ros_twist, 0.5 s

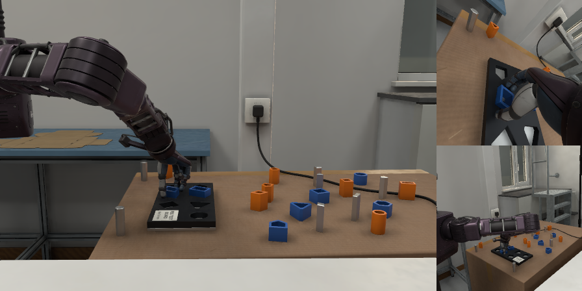R 428 -165 34, 0 1 -100, 79 61 0, 51, tips 12 6 105, 20 70 105, 5 70 105, -8 34 52, -18 33 48. Base. Camera 158 -1057 321, 40 90 -19, 91 -40 1

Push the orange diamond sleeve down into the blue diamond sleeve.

twist: {linear: {x: 0.064, y: -0.048, z: 0.104}, angular: {x: 0.00, y: 0.00, z: -0.02}}
gripper: {position: 0.049}
thumb: {thumb_x: 0.000, thumb_y: 0.002, thumb_z: 0.000}
index: {index_x: 0.000, index_y: 0.000, index_z: 0.000}
middle: {middle_x: 0.000, middle_y: 0.000, middle_z: 0.000}
ring: {ring_x: 0.000, ring_y: 0.000, ring_z: 0.006}
little: {little_x: 0.000, little_y: 0.001, little_z: 0.002}
cmd_vel: {linear: {x: 0.000, y: 0.000}, angular: {z: 0.000}}
